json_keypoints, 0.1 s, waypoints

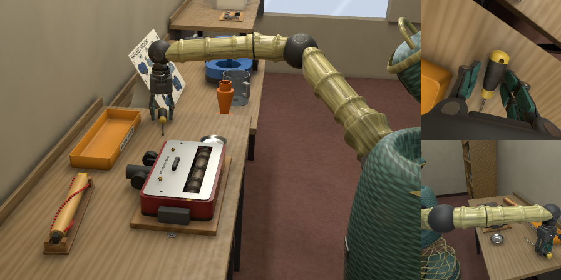R 791 -677 -20, 0 1 -100, -98 -20 -1, 52. Camera 432 1051 744, 9 -89 -44, -99 -11 2
{"arm": {"points": [790.5, -678.3, 99.7, 826.0, -669.6, -20.1, 755.8, -684.1, -20.5]}}

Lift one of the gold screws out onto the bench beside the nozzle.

{"arm": {"points": [791.2, -679.0, 126.7, 826.1, -669.4, 6.8, 755.9, -684.0, 6.6]}}
